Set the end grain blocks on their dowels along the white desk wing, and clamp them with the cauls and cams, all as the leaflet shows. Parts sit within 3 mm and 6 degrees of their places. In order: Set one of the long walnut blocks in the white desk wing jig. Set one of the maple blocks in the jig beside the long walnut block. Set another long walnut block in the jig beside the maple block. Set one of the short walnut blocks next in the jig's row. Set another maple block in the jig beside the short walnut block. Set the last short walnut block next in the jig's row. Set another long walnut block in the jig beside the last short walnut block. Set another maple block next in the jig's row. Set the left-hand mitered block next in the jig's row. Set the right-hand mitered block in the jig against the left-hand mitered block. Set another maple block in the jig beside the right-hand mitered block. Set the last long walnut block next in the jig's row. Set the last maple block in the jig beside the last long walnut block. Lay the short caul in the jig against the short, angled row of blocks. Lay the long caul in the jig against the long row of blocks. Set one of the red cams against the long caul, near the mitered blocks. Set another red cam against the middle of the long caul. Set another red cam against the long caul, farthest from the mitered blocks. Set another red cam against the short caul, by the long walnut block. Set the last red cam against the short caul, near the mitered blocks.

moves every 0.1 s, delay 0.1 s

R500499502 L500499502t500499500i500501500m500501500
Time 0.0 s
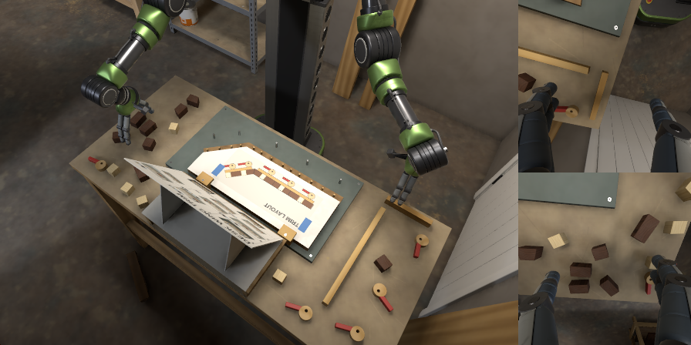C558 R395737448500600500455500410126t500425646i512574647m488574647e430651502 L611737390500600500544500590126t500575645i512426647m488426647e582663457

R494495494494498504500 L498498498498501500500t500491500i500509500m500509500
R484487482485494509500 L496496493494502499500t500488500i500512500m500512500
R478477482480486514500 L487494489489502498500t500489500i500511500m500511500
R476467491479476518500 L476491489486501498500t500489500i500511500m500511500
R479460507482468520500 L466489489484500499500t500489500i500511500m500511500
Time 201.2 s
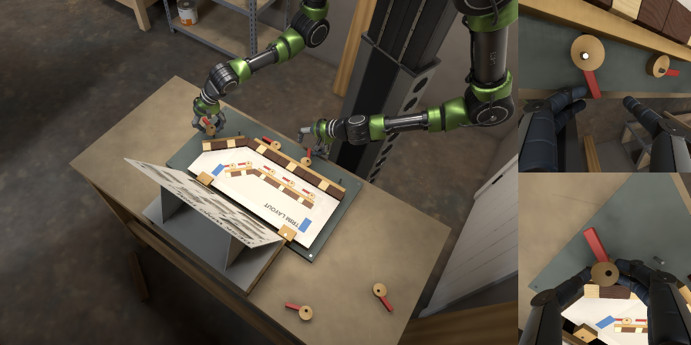C558 R455752457500600500596500528031t500475645i512522645m488523645e542686510 L543761443467593518420462546052t500535646i512467646m488466646e651675414

L466499501
L472499496
L480499494
L488499495
hold
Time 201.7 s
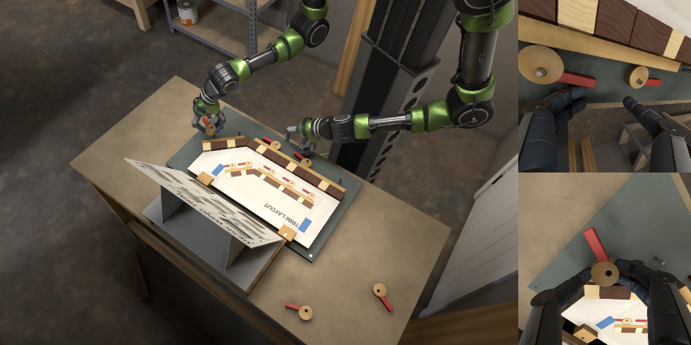C558 R454753457500600500596500528031t500475645i512522645m488523645e542686510 L532761444467593518420462546052t500535646i512466646m488466646e642679416

L498495499
L500490500
L501480500
L501470499
L501470491500499499500
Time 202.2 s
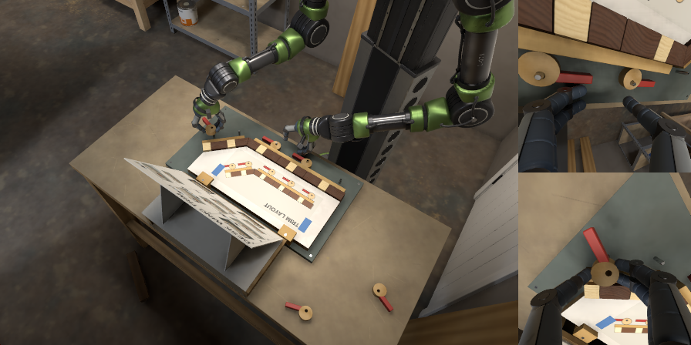C558 R455753457500600500596500528031t500475645i512522645m488523645e542686510 L531757443467593518420462546052t500535646i512466646m488466646e642679417

L500476479500498498500
L500486458499497497500
L499493437499496496500
L501497420499495495500
L503498410498494494500
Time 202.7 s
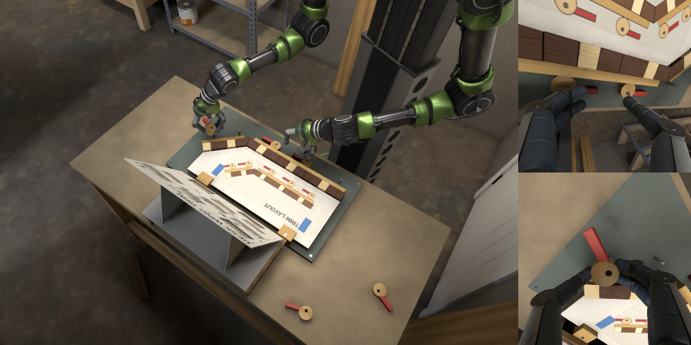C558 R455752457500600500596500528031t500475645i512522645m488523645e542686510 L530750430469594517417465544052t500535646i512466646m488466646e644678424

L507499406498494493500
L511500404498494493500
L516500403498494492500
L520500403498494492500
L525500404497493492500
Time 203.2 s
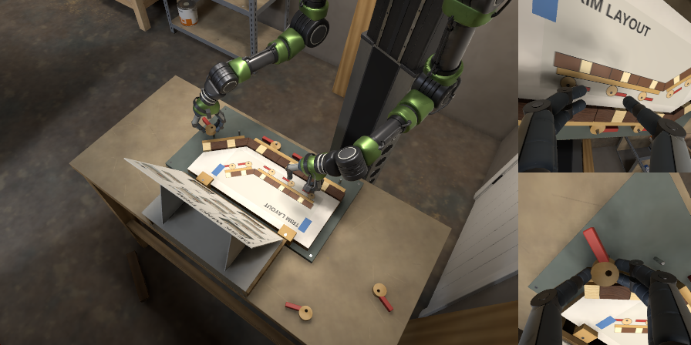C558 R454753457500600500596500528031t500475645i512522645m488523645e542686510 L533750394476596514412472538052t500535646i512466646m488466646e627683437

L530499406497493493500
L535499408497493493500
L540500410497494492500
L546500413497494492500
L551501416497494492500
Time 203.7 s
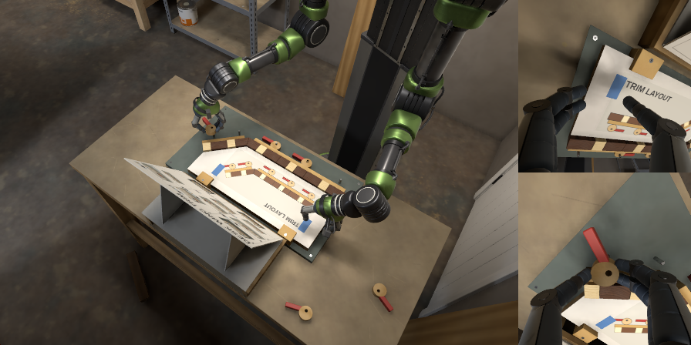C558 R455752457500600500596500528031t500475645i512522645m488523645e542686510 L545750359483598509407481530052t500535646i512466646m488466646e610686427

L557502420497493493500
L562503424497493493500
L566503431497493493500
L568504437496494493500
L564503447496494493500
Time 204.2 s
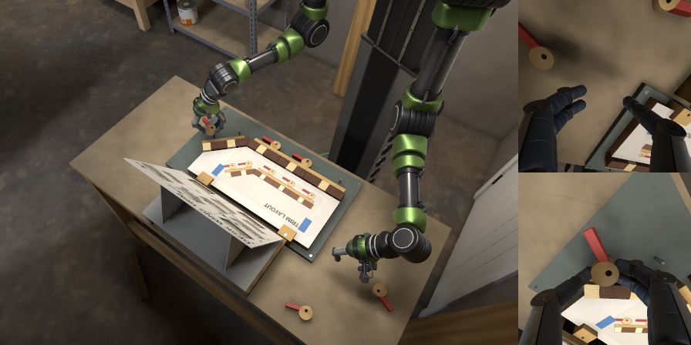C558 R455752457500600500596500528031t500475645i512522645m488523645e543686510 L567751329490599505403490522052t500535646i512466646m488466646e604686408

L558503457496494493500
L544502469497495494500
L530502480498496495500
L518501489498497496500
L511500495
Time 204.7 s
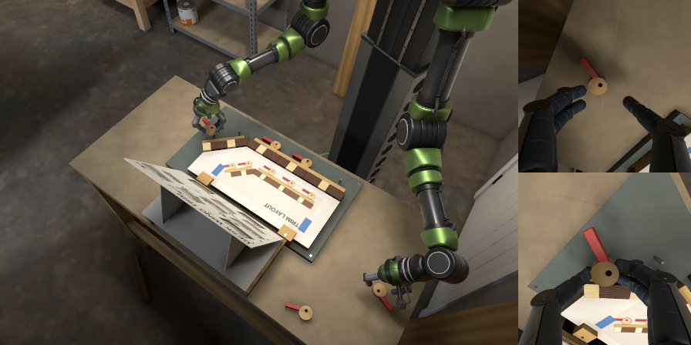C558 R455752457500600500596500528031t500475645i512522645m488523645e543686511 L586753314497600501401497516052t500535646i512466646m488466646e606683396

hold
L504499500
hold
hold
hold
hold
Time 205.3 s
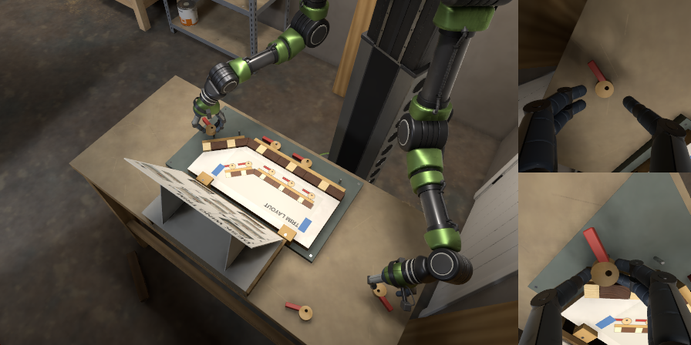C558 R455752457500600500596500528031t500475645i512522645m488523645e542686510 L588753313499600500401499515052t500535646i512466646m488466646e606683396

L500499501
hold
L499498501
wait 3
L500502503500499500500
L500507506
L500517508500498500500
L500528508
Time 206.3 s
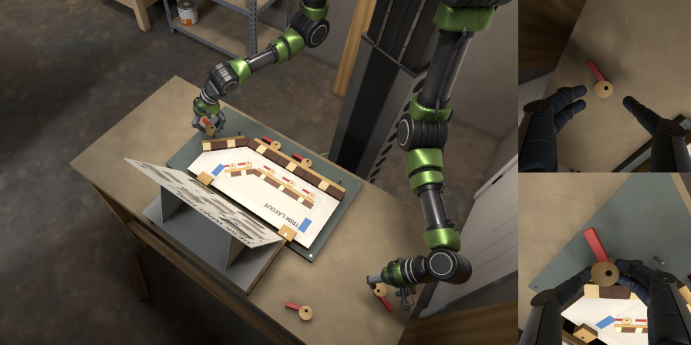C558 R455752457500600500596500528031t500475645i512522645m488523645e542686511 L588753313499600500401499514052t500535646i512466646m488466646e606683396

L500536506
L500538504500499499500
L500531502
L500521502t500496500i500504500m500504500
L500511501t500488500i500512500m500512500
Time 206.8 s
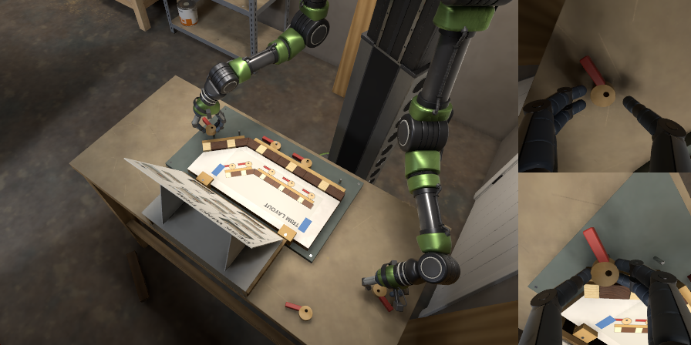C558 R455752457500600500596500528031t500475645i512522645m488523645e542686511 L587766315500600500401500512052t500535646i512466646m488466646e606683395

Lt500488500
Lt500496499i500503500m500503500
Lt500488496i500509498m500509498
Rt500524491i500483494 Lt500479492i500516495m500516495
Lt500473488i500522492m500521492
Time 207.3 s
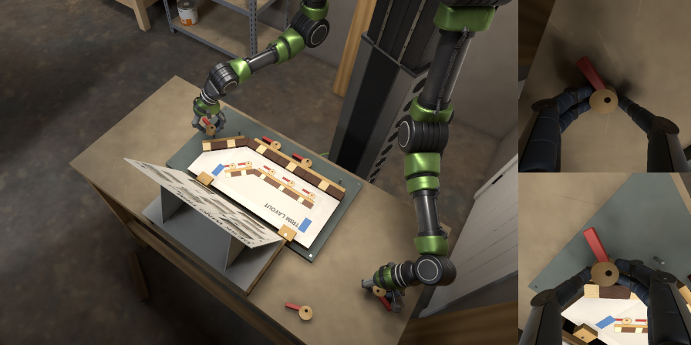C558 R455752457500600500596500528031t500475645i512522645m488523645e542686511 L587769315500600500401500512034t500526645i512475647m488474646e606683394

Lt500474489i500522492m500522492
Li500523492m500523492
L501495501
L501489501
L501475502500501500500
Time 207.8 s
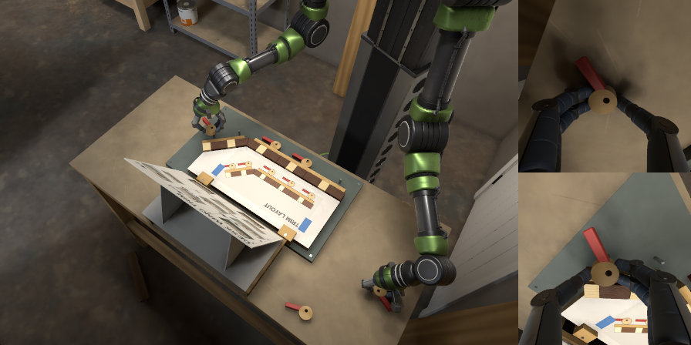C558 R455752457500600500596500528031t500475645i512522645m488523645e542686511 L587768315500600500401500512031t500523644i512476646m488475646e606683394

L500462504500503500500
L498456510500510500500
L496459520500520500500
L493471533500535500500
L491483544499548500500
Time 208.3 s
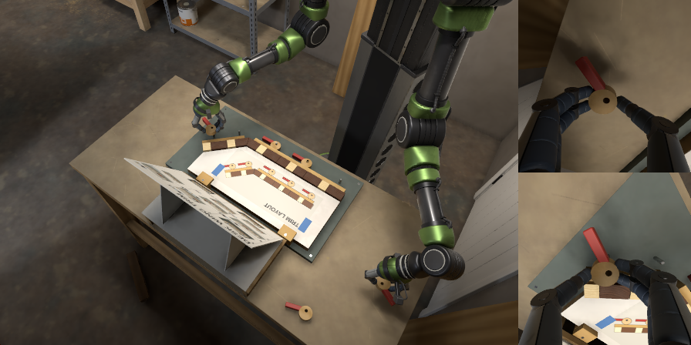C558 R455752457500600500596500528031t500475645i512522645m488523645e542686511 L587755318500600500403500524031t500523644i512476646m488475646e606684399

L487492544495556499500
L483496537490558499500
L478498528484559498500
L475498524481560497500
L472497525479564495500t500476491
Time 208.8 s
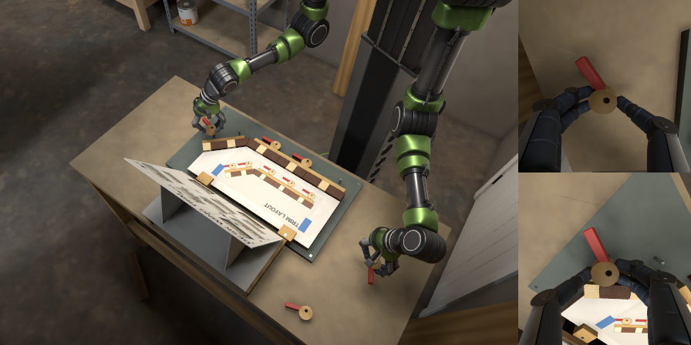C558 R455752457500600500596500528031t500475645i512522645m488523645e542686510 L581752332499599488443509582031t500523644i512476646m488475646e605686408

L470495530480567494500
L470495540483571493500
L471496550487573491500
L474498562491574490500i500522492m500521492
L477500571495574488500
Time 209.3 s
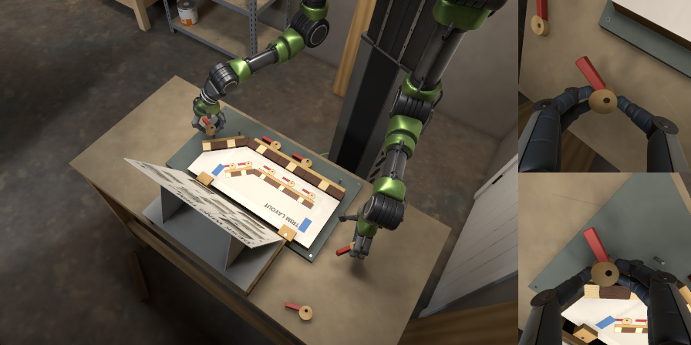C558 R455752457500600500596500528031t500475645i512522645m488523645e542686510 L569751345486594470529533590031t500523644i512476646m488476646e607686422

L481501580499573487500
L485502585501572486500
L490502588502570487500
L495502588503568487500t500477491i500521492m500521493
L500502584503566487500
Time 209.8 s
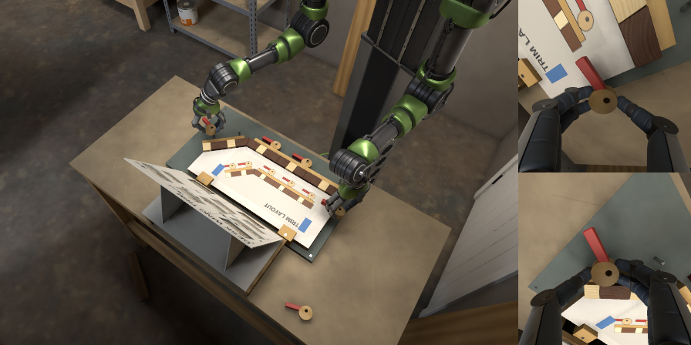C558 R455753457500600500596500528031t500475645i512522645m488523645e542686510 L562752376481597485594522525031t500523644i512476646m488476646e621684433

L505501578503564487500
L511501566502561487500
L517500552502556487500
L517500535501543489500
L514500521501529492500
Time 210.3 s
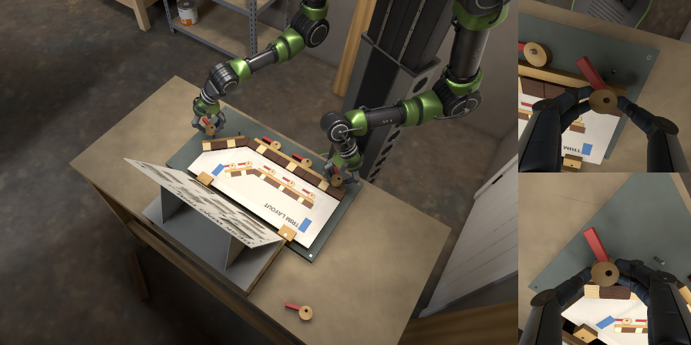C558 R455752457500600500596500528031t500475645i512522645m488523645e542686510 L565752403493600499585505447031t500524644i512476646m488476646e637681426

L509500511501516495500
L506500507501509497500
L504500504500505498500
L502500502500503499500
hold
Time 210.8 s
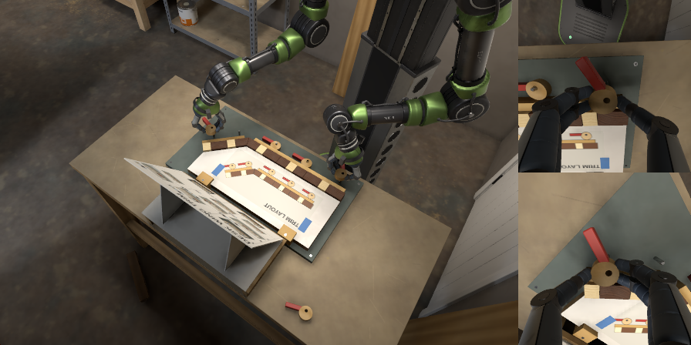C558 R455752457500600500596500528031t500475645i512522645m488523645e542686510 L568752407500600501572501431031t500524644i512476646m488476646e640680421

L501500501
hold
L501499501
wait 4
L502500500
hold
hold
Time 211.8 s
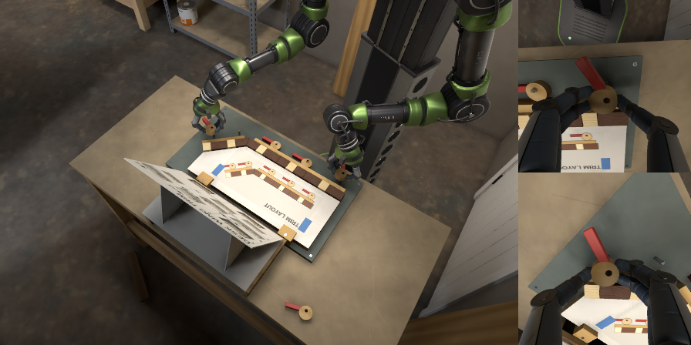C558 R455752457500600500596500528031t500475645i512522645m488523645e542686510 L568752407500600501572500430031t500524644i512476646m488476646e640680421

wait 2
L501502501500501502500
L501503501501501503500
L502505501502502504500
L501505500502501505500
L502508500502501504500
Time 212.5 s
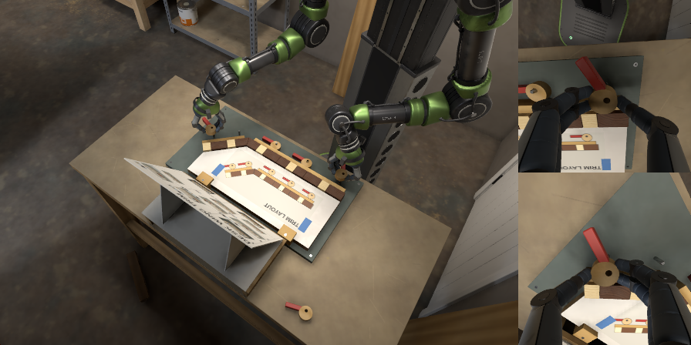C558 R454753457500600500596500528031t500475645i512522645m488523645e542686510 L569753407498600501571503430031t500524644i512476646m488476646e642679421

L501509501
L501510501
L501508501
L500507500
L501506500
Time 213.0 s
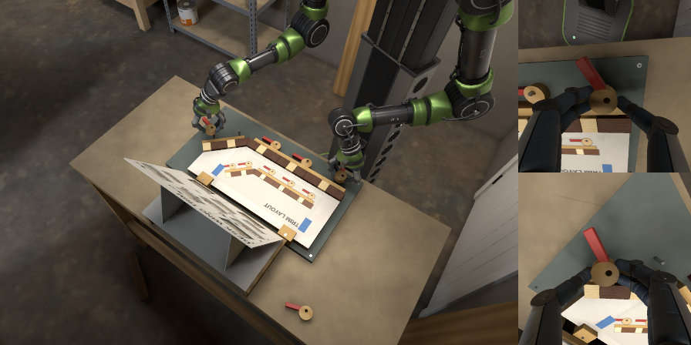C558 R455752457500600500596500528031t500475645i512522645m488523645e542686510 L569756407494600503570506429031t500524644i512476646m488476646e643679422

L501505500
L501505501
L501505501
L501505501
L501504500
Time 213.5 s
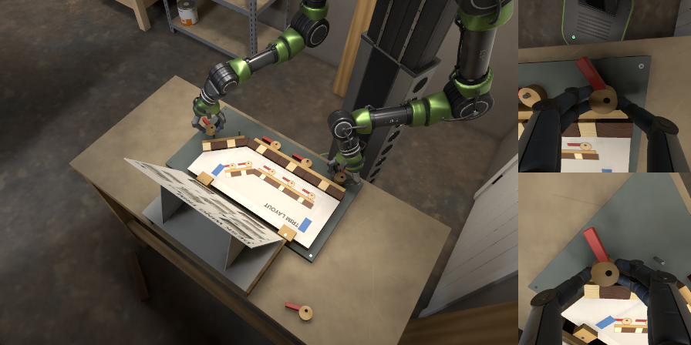C558 R455752457500600500596500528031t500475645i512522645m488523645e542686510 L569759407494600503570506429031t500524644i512476646m488476646e643679422

L501503500
hold
hold
hold
L501503501
L501506501t500478492i500522492m500522492
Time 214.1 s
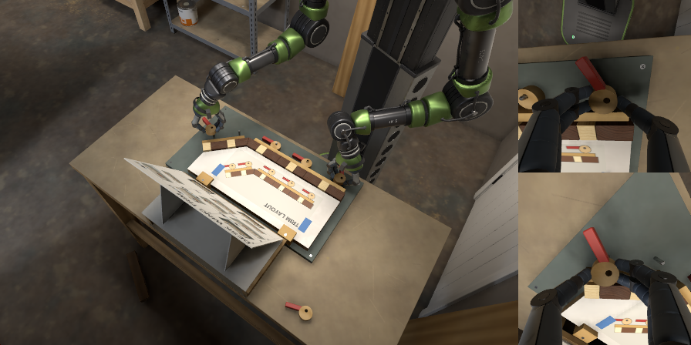C558 R454752457500600500596500528031t500475645i512522645m488523645e542686510 L569760407494600503570506429031t500524644i512476646m488476646e642679422

L501510501
L501513500t500483495i500517495m500517495
L501511500t500494499i500506499m500506499
Lt500501500i500499500m500499500
L502502500503500503500t500502500i500498500m500498500
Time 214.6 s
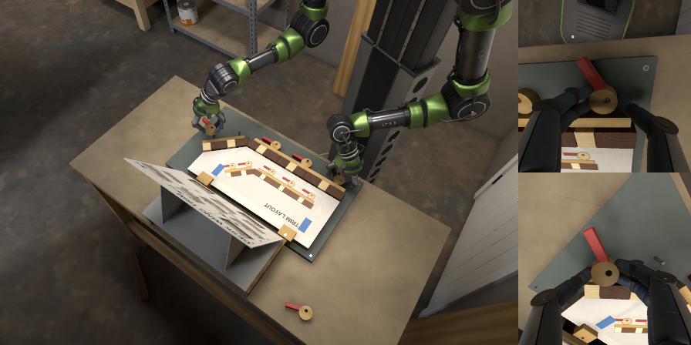C558 R454753457500600500596500528031t500475645i512522645m488523645e542686510 L569764407494600503570506429032t500524645i512476646m488475646e641680422

L503498500507500506500t500503500i500497500m500497500
L507495501513500512500t500504500i500496500m500496500
L510492503517500516500t500508500i500492500m500493500
L514491507516500516500i500494500
L516492512513500514500
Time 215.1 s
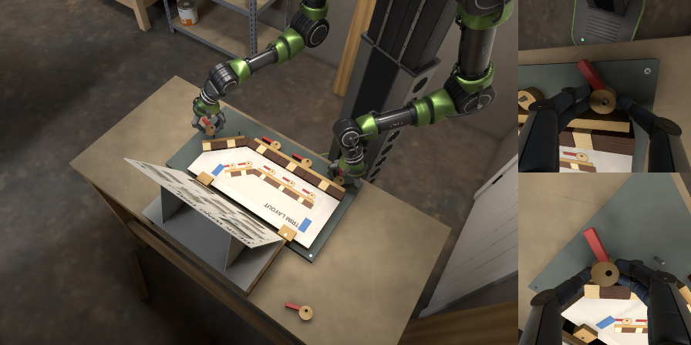C558 R454753457500600500596500528031t500475645i512522645m488523645e542686510 L570763407486598514569520431042t500529645i512470647m488470646e646677429

L515494519508500509500t500503501
L513497524505500505500i500499500
L506499528
L500500530
L491500529
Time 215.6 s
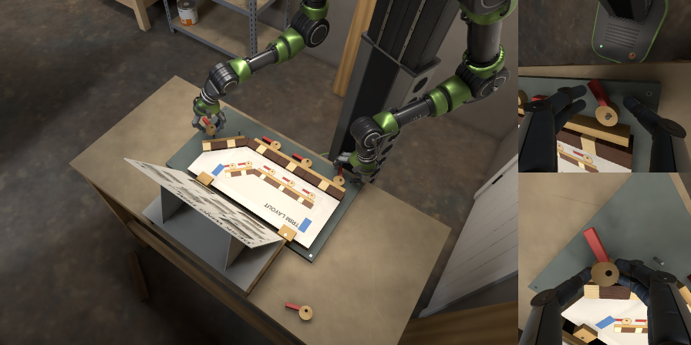C558 R455752457500600500596500528031t500475645i512522645m488523645e542686510 L574761414474593526565537434052t500535646i512466647m488466646e654672435

L482500526
L475499520
Rt500525490i500483495m500482494 L470500515
L468499507
L468499501
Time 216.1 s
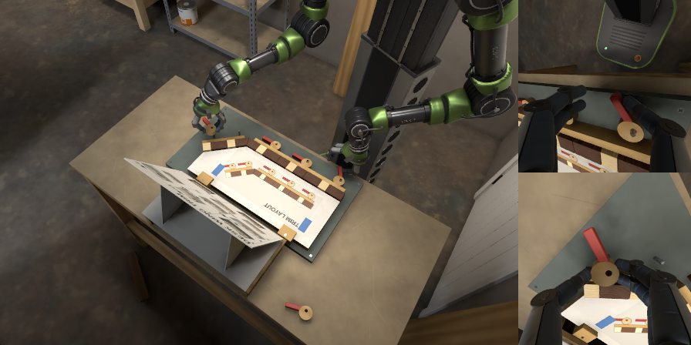C558 R455752457500600500596500528031t500475645i512522645m488523645e542686510 L568761423474593526565537434052t500535646i512466647m488466646e652674420

L475499497
L482500495
L490500496
L495499498
L498495499
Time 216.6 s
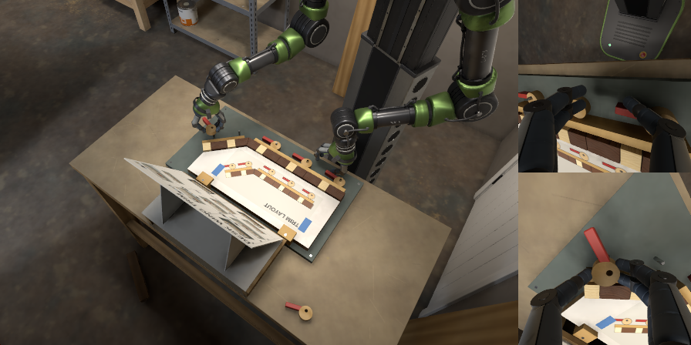C558 R454753457500600500596500528031t500476645i512523646m488524646e542686510 L558761423474593527565537434052t500535646i512466647m488466646e644678421

L500489500
L501478500
L500469499
L498470490498502500500
L495477477497505500500
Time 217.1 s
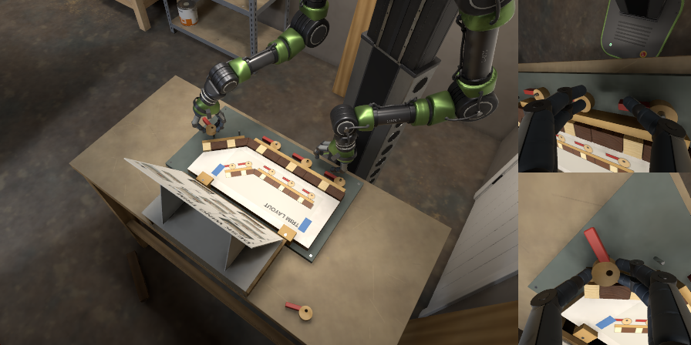C558 R455752457500600500596500528031t500476645i512523646m488524646e542686510 L558756422474593526565537434052t500535646i512466647m488466646e645678421

L491487455495510500500
L486494436493514500500
Rt500523492i500481494m500480493 L483498420491517500500
L482499411490518499500
L482499405489519499500
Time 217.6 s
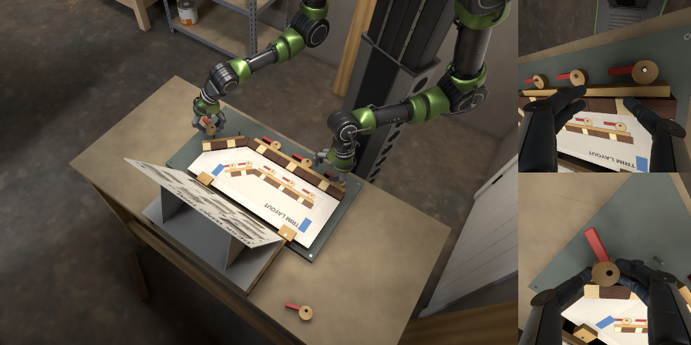C558 R455752457500600500596500528031t500476645i512523646m488524646e542686510 L554750406477594524556534424052t500535646i512466647m488466646e639680430

L482499403489520498500
L482499403489520498500
L482499403489521498500
Ri500482494m500481493 L482499403489521498500
Rt500523492 L481499403489521498500
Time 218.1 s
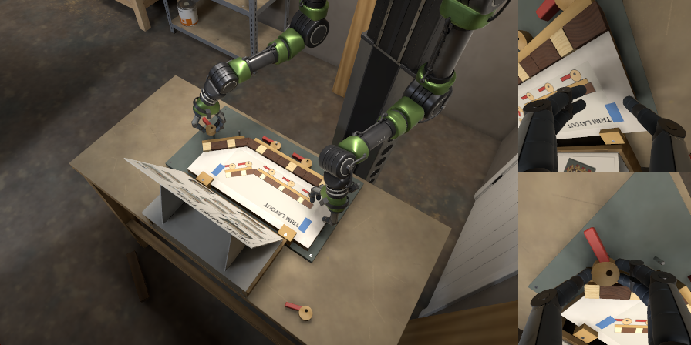C558 R454753457500600500596500528031t500475645i512523646m488523646e542686510 L546750370483597518535523409052t500535646i512466647m488466646e617685429

L481500403490520497500
L480501404490520497500
L480502404491521496500
L480503406491521496500
L481503412492521496500
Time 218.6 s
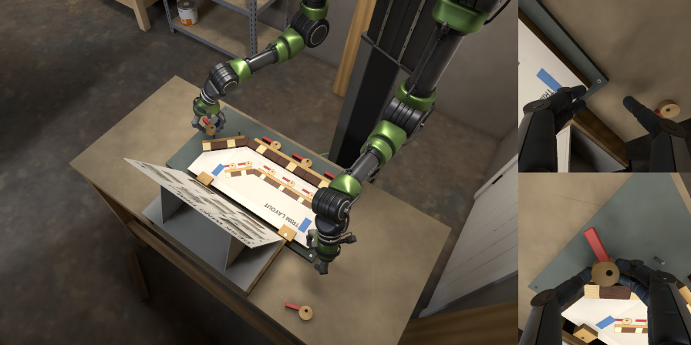C558 R455753457500600500596500528031t500475645i512523646m488524646e542686511 L539751333491599510509511401052t500535646i512466647m488466646e598685410

L483503421492521496500
L486502436493519497500
L490502452493517497500
L493501470495513498500
L496500483
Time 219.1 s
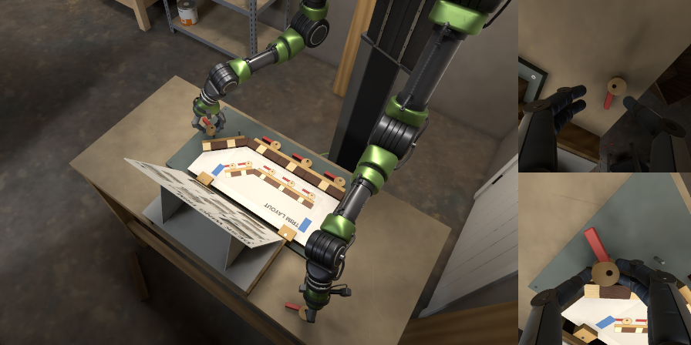C558 R455753457500600500596500528031t500475645i512523646m488524646e543686511 L533753303498600503483503401052t500535646i512466647m488466646e585678389

L498499493498505499500
L499499497
hold
hold
hold
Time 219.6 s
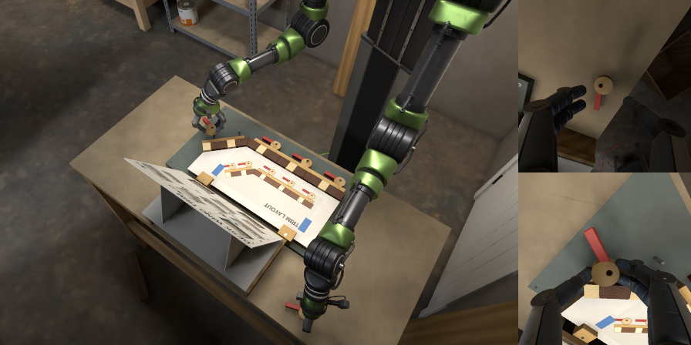C558 R455752457500600500596500528031t500475645i512523646m488524646e543686511 L532753299500600500476500403052t500535646i512466647m488466646e583677386

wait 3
L500499502
hold
hold
R501503501500498499500 L500501502
R501506502499496499500 L501506502
R501510502 L501516502500501501500
R501511502 L501527502
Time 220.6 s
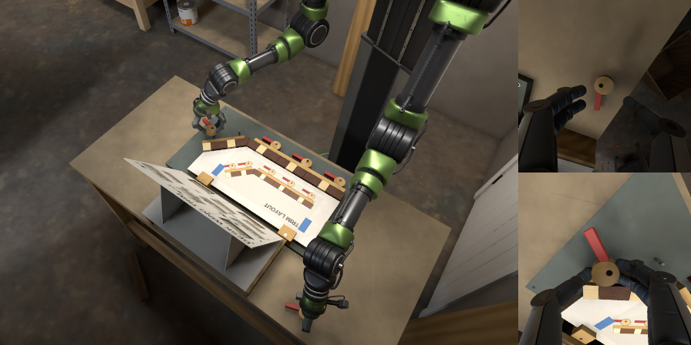C558 R455754457500600500595500530031t500475645i512523646m488524646e542686511 L532754299500600500476500403052t500535646i512466647m488466646e583677386

R501510501 L501534502
R500508501 L500537501499501500500
R500506501 L501530501
R500506501 L500521501t500495500i500504500m500504500
R501505501 L501511502t500488500i500512500m500512500
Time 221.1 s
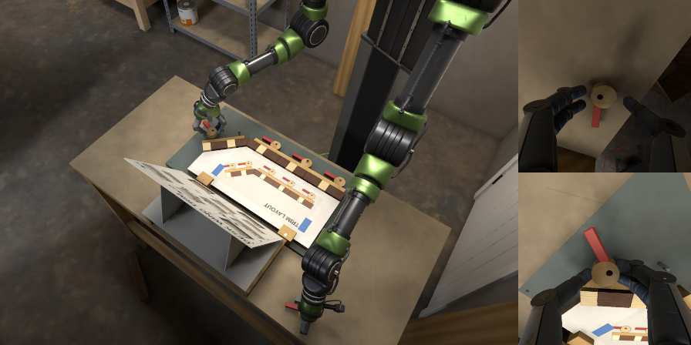C558 R455757457501600499595500532031t500475645i512523646m488524646e542686510 L532767299500600500474500403052t500535646i512466647m488466646e580674382

R501505501 Lt500488500
R501505501 L501501501t500496499i500503500m500503500
R501505501 Lt500487495i500510497m500509497
R500504501 Lt500479492i500516495m500515495
R500503501 Lt500475489i500520493m500520493
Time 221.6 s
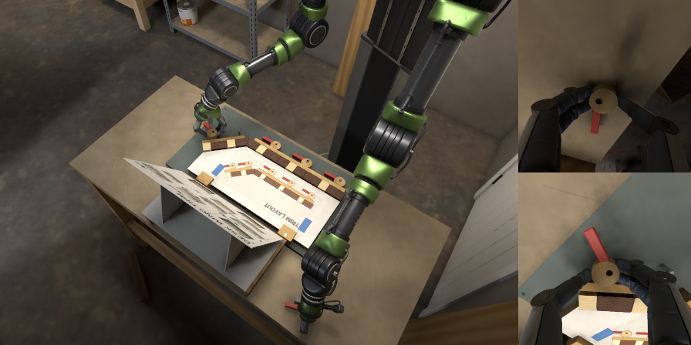C558 R455759457501600499595500532031t500475645i512523646m488524646e542686510 L532769299500600500474499403033t500525645i512475646m488475646e579673381

Lt500473489i500522492m500522493
Lt500474489i500523492
R501500501 Lm500523492
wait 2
R501502501 L500495502
R501505501 L500488502
R501510501 L501474502
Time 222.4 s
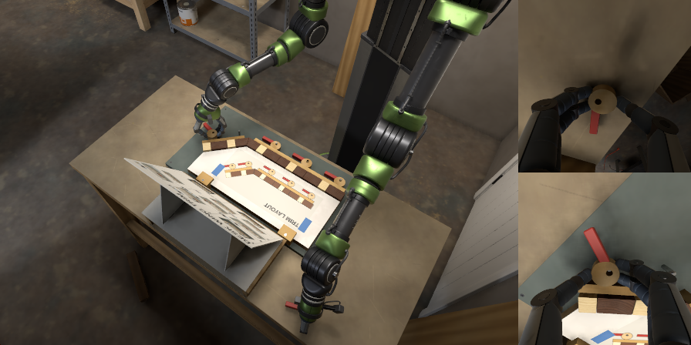C558 R455760457501600499595500532031t500475645i512523646m488524646e542686510 L532769299500600500474499403031t500523644i512475646m488475646e579673381

R500513501t500517495i500486496m500486496 L503461504
R500511501t500506499i500495499m500495499 L509456513500502500500
R500506501500500501500t500499500i500501500m500501500 L517459526500505500500
R501501501499500505500t500498500i500502500m500502500 L527471546501509500500
R503497502497500511500t500497500i500503500m500503500 L535483564501512500500
